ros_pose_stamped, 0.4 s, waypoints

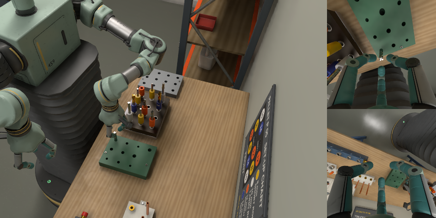R 280 -353 280, 0 0 -100, 0 100 0, 45, tips 0 -31 146, 26 15 146, -26 15 146. L 364 -77 109, 0 0 -100, 24 -97 0, 28, tips 0 22 146, 19 -11 146, -19 -11 147. Base. Camera 759 -586 1041, -22 58 -78, 91 41 5
right_pose: {position: {x: 0.2804, y: -0.3531, z: 0.2800}, orientation: {x: 0.000, y: -1.000, z: 0.000, w: 0.001}}
right_gripper: {position: 0.0447}
right_thumb: {thumb_x: 0.0000, thumb_y: -0.0306, thumb_z: 0.1463}
right_index: {index_x: 0.0262, index_y: 0.0151, index_z: 0.1465}
right_middle: {middle_x: -0.0262, middle_y: 0.0151, middle_z: 0.1465}
left_pose: {position: {x: 0.3639, y: -0.0770, z: 0.1088}, orientation: {x: 0.992, y: 0.122, z: 0.000, w: 0.001}}
left_gripper: {position: 0.0277}
left_thumb: {thumb_x: 0.0000, thumb_y: 0.0219, thumb_z: 0.1461}
left_index: {index_x: 0.0187, index_y: -0.0110, index_z: 0.1465}
left_middle: {middle_x: -0.0190, middle_y: -0.0110, middle_z: 0.1466}
base: {forward: 0.0000, left: 0.0000, turn_left: 0.000}

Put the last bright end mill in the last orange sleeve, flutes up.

right_gripper: {position: 0.0448}
right_thumb: {thumb_x: 0.0000, thumb_y: -0.0309, thumb_z: 0.1462}
right_index: {index_x: 0.0264, index_y: 0.0148, index_z: 0.1467}
right_middle: {middle_x: -0.0264, middle_y: 0.0148, middle_z: 0.1467}
left_pose: {position: {x: 0.3637, y: -0.0769, z: 0.0820}, orientation: {x: 0.992, y: 0.123, z: 0.000, w: 0.000}}
left_gripper: {position: 0.0129}
left_thumb: {thumb_x: 0.0000, thumb_y: 0.0149, thumb_z: 0.1471}
left_index: {index_x: 0.0118, index_y: -0.0069, index_z: 0.1465}
left_middle: {middle_x: -0.0110, middle_y: -0.0068, middle_z: 0.1467}
